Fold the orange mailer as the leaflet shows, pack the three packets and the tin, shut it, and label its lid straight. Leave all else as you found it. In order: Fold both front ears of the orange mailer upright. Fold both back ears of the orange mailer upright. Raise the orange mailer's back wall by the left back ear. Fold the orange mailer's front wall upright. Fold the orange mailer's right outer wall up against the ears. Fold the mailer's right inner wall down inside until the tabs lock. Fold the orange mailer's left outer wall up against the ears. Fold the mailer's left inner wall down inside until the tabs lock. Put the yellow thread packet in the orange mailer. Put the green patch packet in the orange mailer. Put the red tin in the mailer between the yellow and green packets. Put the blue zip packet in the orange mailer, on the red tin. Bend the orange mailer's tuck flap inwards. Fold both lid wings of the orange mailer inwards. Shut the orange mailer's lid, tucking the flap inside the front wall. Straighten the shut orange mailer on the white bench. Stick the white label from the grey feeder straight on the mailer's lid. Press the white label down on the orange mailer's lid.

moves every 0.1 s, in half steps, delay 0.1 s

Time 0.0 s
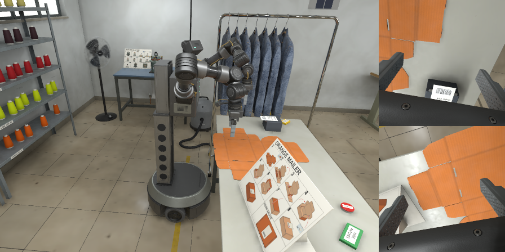C527 R557645521500600500511500599110e496560515 L597645632500600500511500599110e580562693

hold
R500496500 L500496500
R500484500e500484500 L500484500e500484500
R500468500e500468500 L500468500e500468500
R499452501e499454501 L499452501e499454501
R499446501e499450504 L499446501e496450501
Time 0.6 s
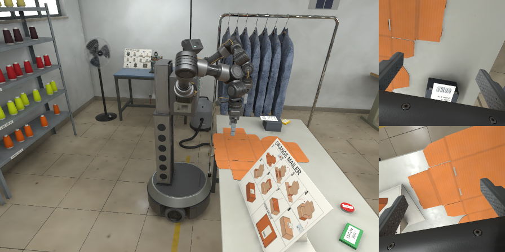C527 R557641521500600500511500599110e496554515 L597640632500600500511500599110e580557693

R499446501e499452504 L499446501e497450500
R500452500e500454500 L500452500e500454500
R500454500e500454500 L500454500e500454500
R500454500e500454500 L500454500e500454500
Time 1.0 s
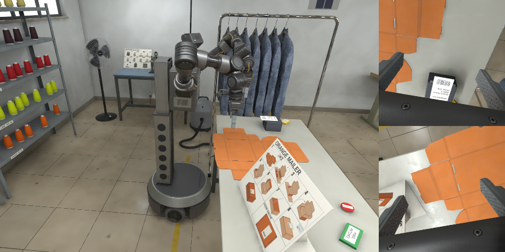C527 R557630521500600500511500599110e496545516 L597630632500600500511500599110e579547693

R500454500e500456500 L500456500e500456500
R501456501e501456499 L500458500e500456500
R501458501e501456499 L501458501e503456500
R500466500e503460494 L501466501e506460500
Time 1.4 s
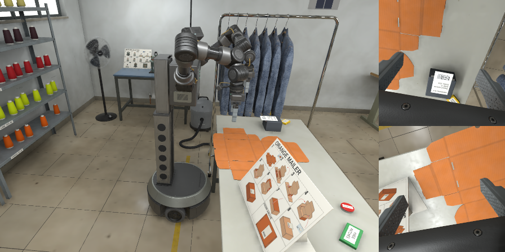C527 R557622521500600500511500599110e496538516 L597622632500600500511500599110e579541692

R500478500e503474494 L500478500e506474500
Re500490497
hold
hold
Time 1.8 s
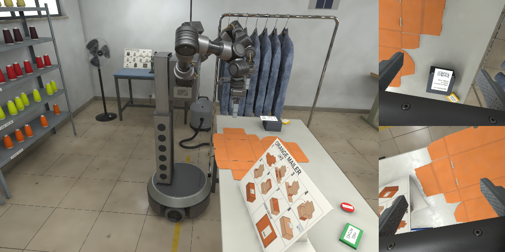C527 R557618522500600500511500599110e497533515 L597618632500600500511500599110e580535692

hold
hold
R499500501 B500500499
B500500493
B500500482
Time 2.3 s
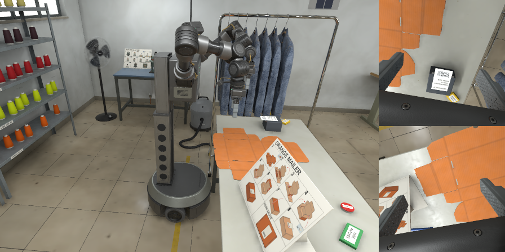C527 R557618522500600500511500599110e496533515 L597617632500600500511500599110e580535692

B500500469
R497500497 B500500457
R496500496 B500500447
L497500497 B500500438
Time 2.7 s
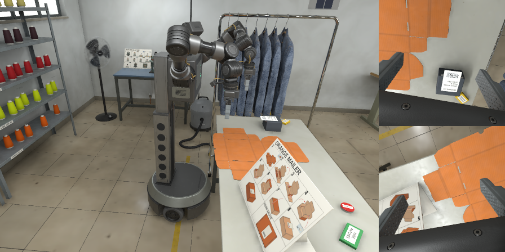C527 R546618516500600500519500598110e485533515 L595617623500600500519500598110e583535684

R497498500 B500500432
B500500427
B500500424
R497500500 B500500424
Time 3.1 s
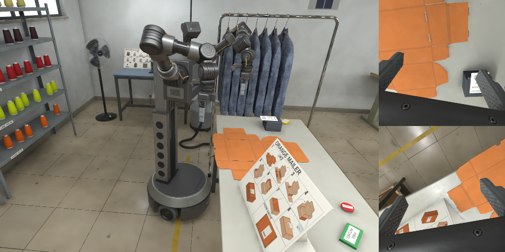C527 R516618506500600500539500592110e456533518 L586618601500600500539500592110e587535664

B500500423
B500500428
B500500433
B500500440
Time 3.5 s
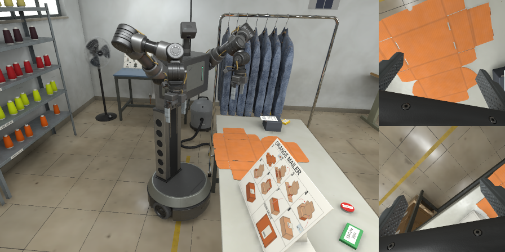C527 R477618503500600500561500579110e419533531 L568617577500600500561500579110e585535635

R503498503 B500500449
B500500459
B500500471
R504498501 L504500501 B500500483
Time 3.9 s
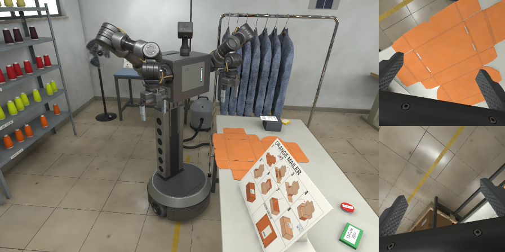C527 R455618506500600500572500570110e403533540 L556617566500600500572500570110e582535622

R506498500 L506500503
B500500498
B500500498
B500500496
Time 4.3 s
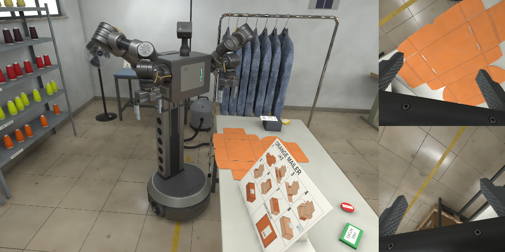C527 R453618506500600500573500568110e402533541 L555617565500600500573500568110e582535621

B500500495
B500500493
B500500492
B500500490
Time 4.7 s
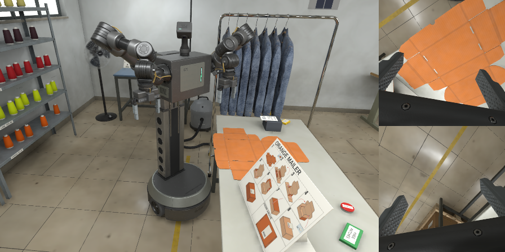C527 R450618507500600500574500567110e400533543 L553617563500600500574500567110e581535619

B500500489
B500500488
B500500487
B500500486
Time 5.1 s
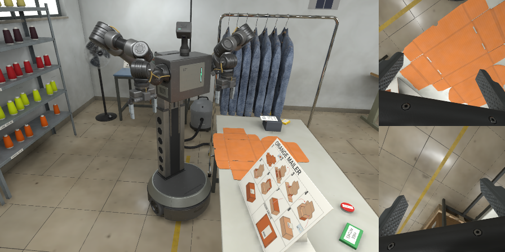C527 R445618508500600500577500564110e396533546 L550617561500600500577500564110e579535616

B500500485
B500500484
B500500483
B500500483
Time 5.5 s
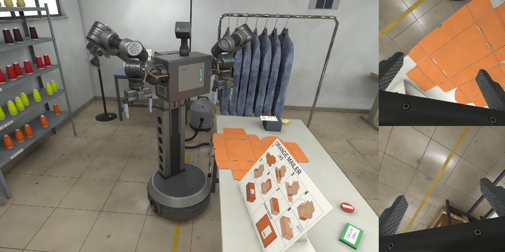C527 R439618510500600500579500561110e392533549 L546617558500600500579500561110e578535612

B500500483
B500500483
B500500482
B500500482
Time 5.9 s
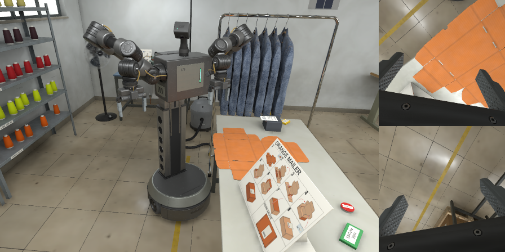C527 R432618512500600500582500557110e387533554 L541617555500600500582500557110e576535608

B500500483
B500500483
B500500483
B500500484
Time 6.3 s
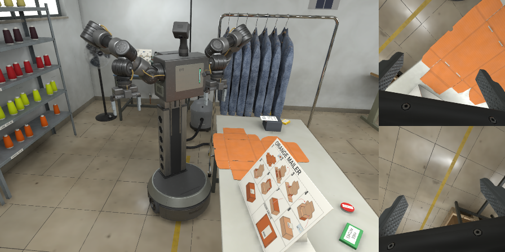C527 R424618515500600500585500552110e382533559 L536617552500600500585500552110e573535603

B500500485
B500500485
B500500486
B500500487
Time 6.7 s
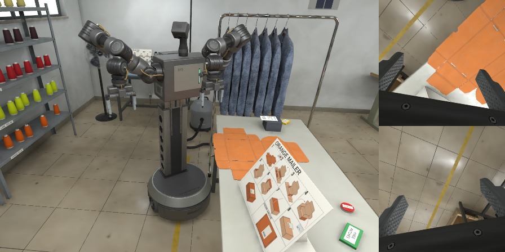C527 R417618519500600500588500548110e376533566 L530617550500600500588500548110e570535598

B500500488
B500500490
B500500492
B500500493
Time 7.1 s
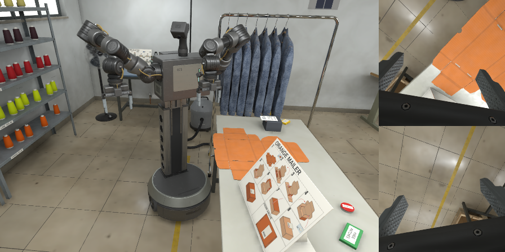C527 R412618521500600500589500545110e374533569 L527617548500600500589500545110e568535595

B500500494
B500500495
B500500497
hold
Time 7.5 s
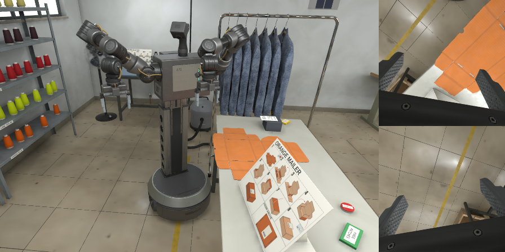C527 R410618522500600500590500543110e372533571 L525617548500600500590500543110e567535594

hold
hold
hold
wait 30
B498500501
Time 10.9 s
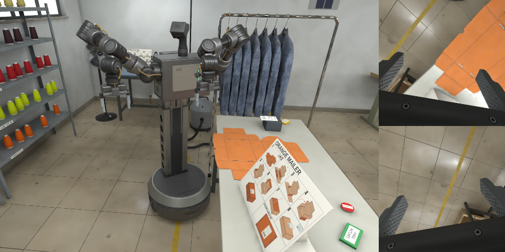C527 R410618522500600500590500543110e372533571 L525617548500600500590500543110e567535594

B489500505
B475500513
B461499521
B453499526
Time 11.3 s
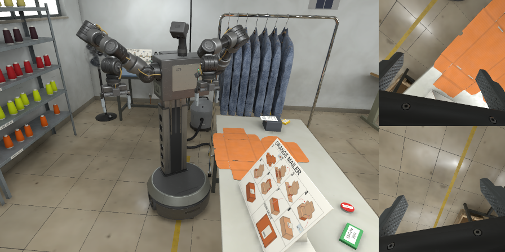C527 R411618526500600501589500546110e371533575 L525618554500600501589500546110e565535606

R500494511 B452499525
B459499521
B473500514
R502506487 B488500504
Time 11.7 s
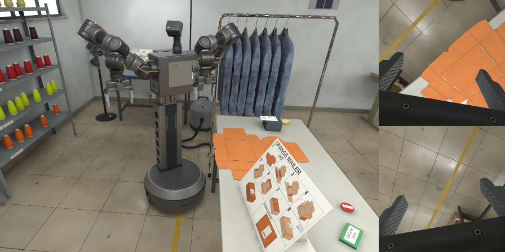C527 R411617540500600500586500551110e369532582 L522617575500600499586500551110e561535623

B498500494
B501500484
B501500473
R496498507 B500500462
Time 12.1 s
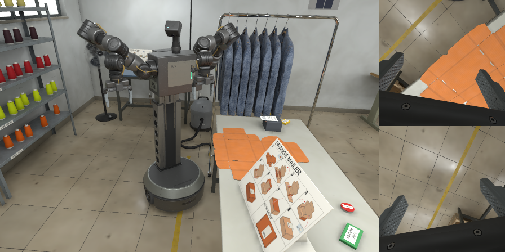C527 R408618541500600500586500550110e366533586 L520618575500600500586500550110e559535625

L493496504 B500500452
R496500501 B500500444
R499500499 B500500437
B500500431
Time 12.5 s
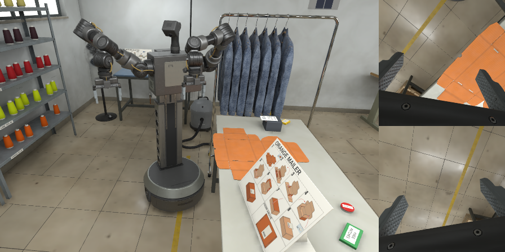C527 R389618552500600500593500538110e354533602 L505617570500600500593500538110e550535613

R500500503 B500500426
R499498504 B500500422
L499500501 B500500421
B500500421
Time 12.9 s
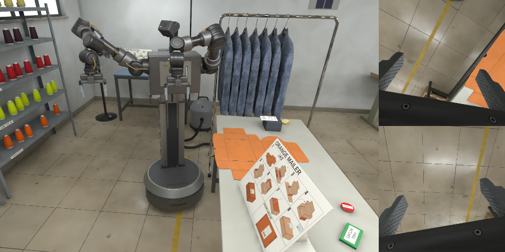C527 R360618576500600500599500514110e337533638 L477617565500600500599500514110e528535594

L500500500 B500500423
B500500425
B500500430
B500500434
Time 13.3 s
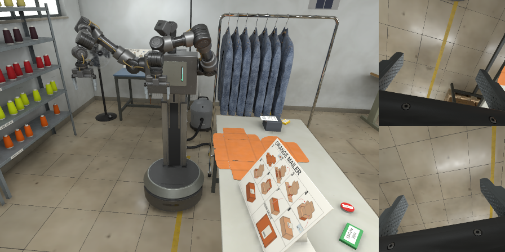C527 R339618605500600500600500491110e331533669 L450617567500600500600500491110e507535583

B500500443
B500500450
R503500497 L504500499 B500500459
B500500469
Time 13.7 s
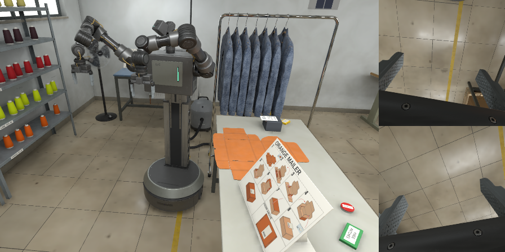C527 R328618628500600500597500474110e331533691 L431617572500600500597500474110e492535579

R503500497 B500500480
L503500497 B500500491
R503498497 B504500498
B511500501
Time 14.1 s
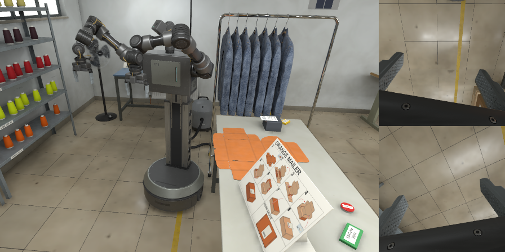C527 R326618635500600500595500469110e332533695 L426617574500600500595500469110e489535577

R500500494 B520500501
B529500501
B538500500
B546500500
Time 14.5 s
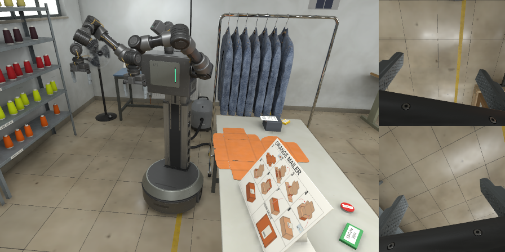C527 R323617625500600500595500469110e328533684 L424617565500600500595500469110e485535566

B553500500
B558500500
B563500500
L500502497 B566500500
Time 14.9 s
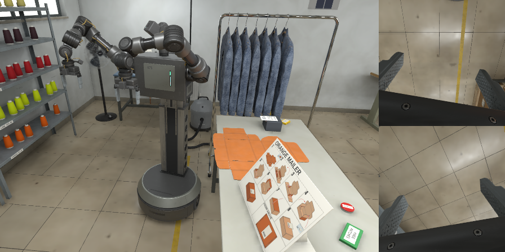C527 R317617606500600500595500469110e323533667 L417617545500600500595500469110e480535549

B569500500
B568500500
B569500500
B568500500
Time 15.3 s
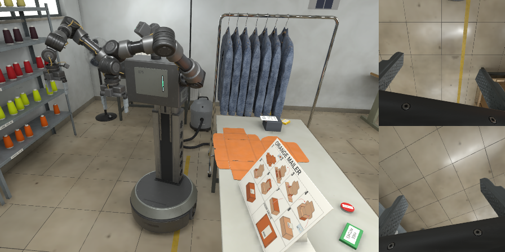C527 R307618578500600500595500469110e314533639 L408618517500600500595500469110e471535521

B566500500
B561500500
B556500500
B549500500
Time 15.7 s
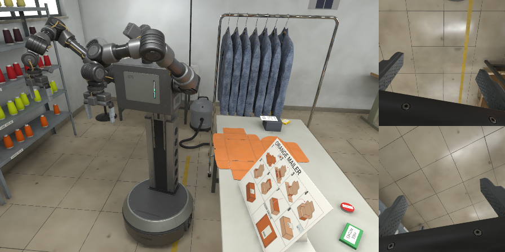C527 R298618547500600500595500469110e303533606 L398618486500600500595500469110e460535488

R503498506 B542500500
B534500500
B526500500
B517500500
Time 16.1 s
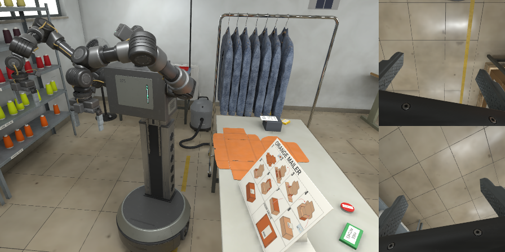C527 R293618532500600500595500469110e299533594 L393618471500600500595500469110e456535476

B508500500
B502500502
B500500507
B499500514
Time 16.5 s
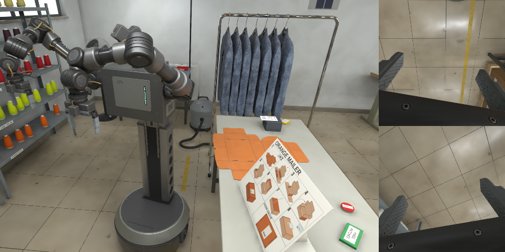C527 R292618528500600500595500470110e298533588 L392618467500600500595500470110e455535472

B499500520
B500500526
R501500496 L503500497 B500500532
B500500538
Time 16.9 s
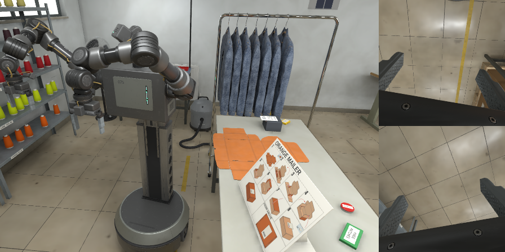C527 R294618520500600500597500475110e297533581 L398618465500600500597500475110e460535473

R503498500 B500500543
B500500547
B500500553
R501500499 B500500558
